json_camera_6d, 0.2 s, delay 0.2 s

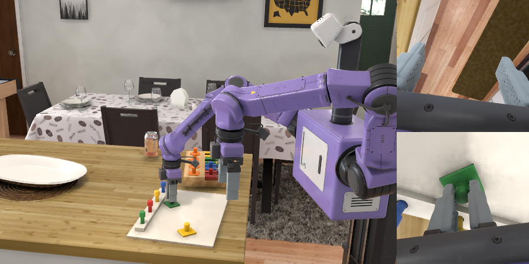R -99 242 1660, -2 96 29, 33 28 -90, 19. L 74 135 1117, -2 96 29, 13 29 -95, 94. Base. Camera 757, 2 -96 -29
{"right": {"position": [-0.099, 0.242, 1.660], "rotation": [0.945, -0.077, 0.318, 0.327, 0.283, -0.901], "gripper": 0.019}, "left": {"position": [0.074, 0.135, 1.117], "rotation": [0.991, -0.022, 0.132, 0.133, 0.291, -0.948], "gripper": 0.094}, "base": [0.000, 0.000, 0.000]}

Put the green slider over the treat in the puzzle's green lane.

{"right": {"position": [-0.098, 0.223, 1.656], "rotation": [0.945, -0.074, 0.319, 0.327, 0.284, -0.901], "gripper": 0.000}, "left": {"position": [0.074, 0.136, 1.117], "rotation": [0.991, -0.022, 0.133, 0.133, 0.290, -0.948], "gripper": 0.094}, "base": [0.000, 0.000, 0.000]}
